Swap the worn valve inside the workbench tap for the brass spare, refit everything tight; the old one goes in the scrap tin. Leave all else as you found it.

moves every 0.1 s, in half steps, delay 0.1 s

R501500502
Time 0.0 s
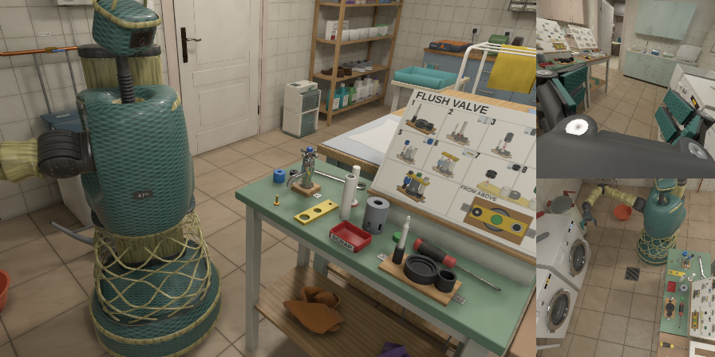C529 R353586358591507459459513410112e221630459

R501496502
R503488501e500488500
R503476501e500476500
R501466502e500466500
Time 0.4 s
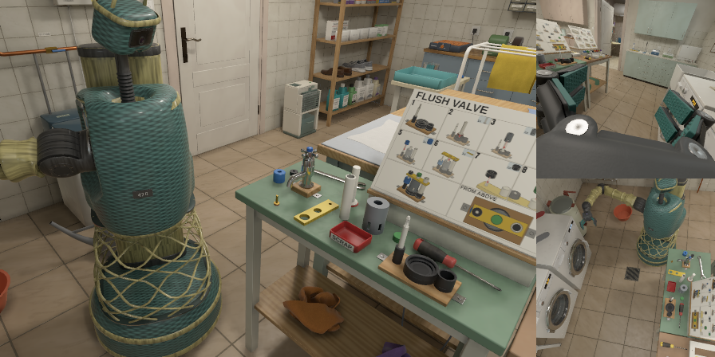C529 R353584358591507459459513410112e221629459

R500458500e500462500
R502450499e501454497
R503446501e501450497
R501454502e500456500
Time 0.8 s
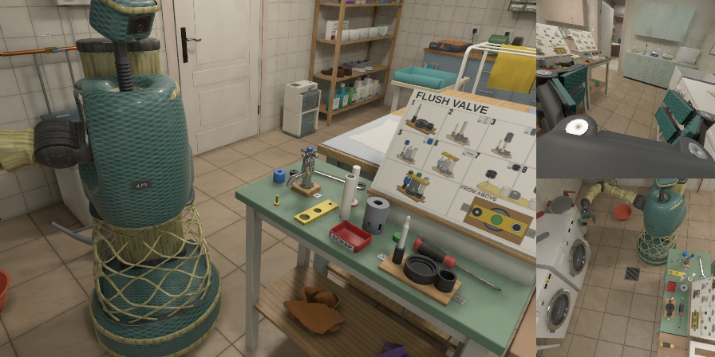C529 R353574358591507459459513410112e222620458

R501458502e500460500
R500462500e500462500
R503464501e500464500
R503464501e500464500
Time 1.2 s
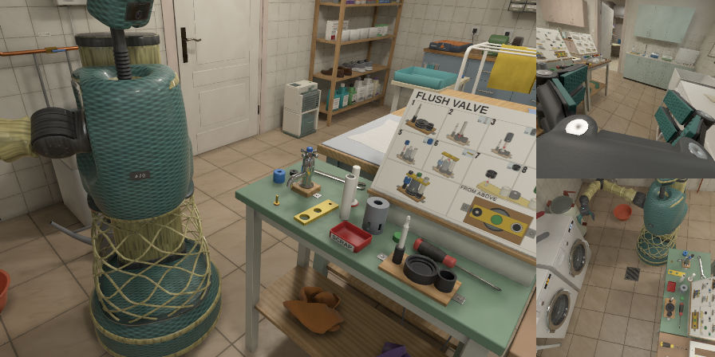C529 R353565358591507459459513410112e222611458

R501462502e500464500
R501462502e500464500
R501466502e500468500
R502468499e500470500
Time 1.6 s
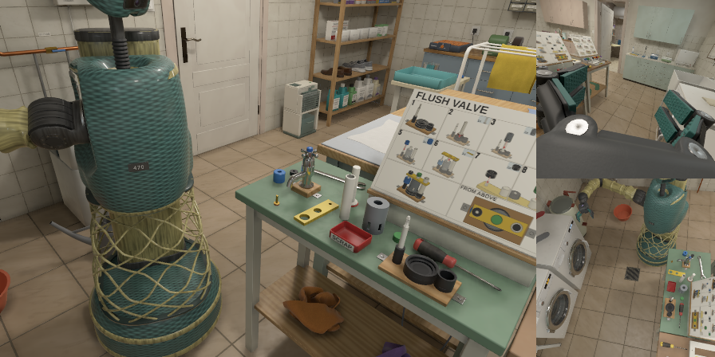C529 R353557358591507459459513410112e222603458

R502468499e500468500
R501462502e500464500
R501464502e500464500
R503470501e500468500
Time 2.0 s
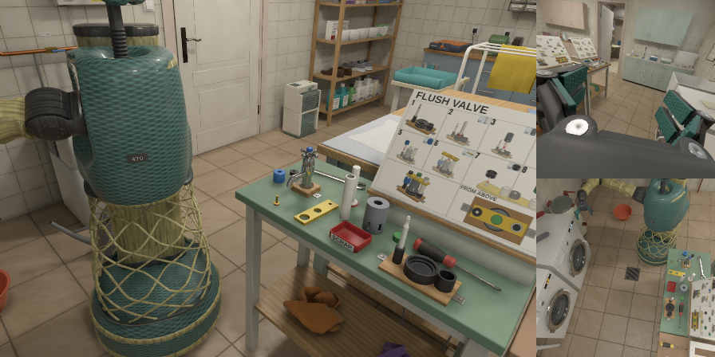C529 R353550358591507459459513410112e222596458

R502470499e500470500
R501468502e500470500
R501466502e500470500
R503470501e500470500
